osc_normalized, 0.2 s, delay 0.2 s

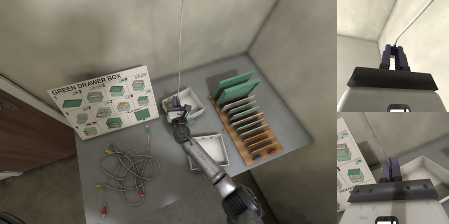R 563 90 154, 91 42 -1, 42 -90 -13, 3. L 549 101 1040, 85 -51 11, 52 79 -34, 14. Base. Head 17 66. Camera 217 18 802, 39 12 -91, 29 -96 0

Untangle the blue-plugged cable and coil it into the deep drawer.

[-0.059, -0.030, -0.125, -0.141, 0.134, -0.004, 1.00, -0.039, -0.043, -0.109, 0.112, 0.173, 0.000, 1.00, 0.000, 0.000, 0.000, 0.000, 0.000]
